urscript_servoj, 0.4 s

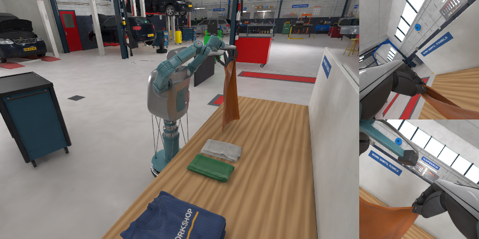R joints 145 41 -90 104 75 -71 71, 544 -128 1333, 49 21 -85, 87 0 50, 0, tips 14 40 124, 21 48 125, 3 47 125. L joints 147 1 -97 65 71 -116 88, 545 98 1333, 30 30 -91, -64 -65 -42, 0, tips 16 -42 125, 22 -50 125, 8 -50 125. Torso joints 261. Base. Camera 931 -1476 1623, -43 78 -45, 88 48 -3
servoj([2.5337, 0.7177, -1.5791, 1.8092, 1.3034, -1.2387, 1.2315]) # right
rq_move(255) # right
set_thumb([0.014, 0.040, 0.124]) # right
set_index([0.021, 0.048, 0.125]) # right
set_middle([0.003, 0.047, 0.125]) # right
servoj([2.5617, 0.0230, -1.6977, 1.1417, 1.2333, -2.0221, 1.5275]) # left
rq_move(255) # left
set_thumb([0.016, -0.042, 0.125]) # left
set_index([0.022, -0.050, 0.125]) # left
set_middle([0.008, -0.050, 0.125]) # left
set_torso([0.261])
set_base([0.000, 0.000, 0.0000])

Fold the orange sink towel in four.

servoj([2.5399, 0.7250, -1.5752, 1.8252, 1.3069, -1.2482, 1.2384]) # right
set_thumb([0.020, 0.078, 0.104]) # right
set_index([0.018, 0.023, 0.111]) # right
set_middle([0.006, 0.034, 0.117]) # right
servoj([2.5685, 0.0392, -1.6884, 1.1781, 1.2413, -2.0306, 1.5404]) # left
set_thumb([0.021, -0.082, 0.103]) # left
set_index([0.018, -0.023, 0.111]) # left
set_middle([0.005, -0.039, 0.119]) # left
set_base([0.000, 0.000, 0.0001])
